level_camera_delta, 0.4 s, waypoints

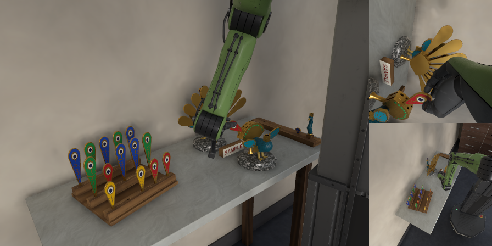R 126 362 893, 75 32 58, -61 -1 79, 15, tips 14 32 124, 24 62 125, 6 62 125, -10 38 62. Base. Camera 1317, -2 37 93, 100 6 0

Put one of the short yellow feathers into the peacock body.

R371467427486477530502t500499500i500501500m500501500r500501503 B500500500
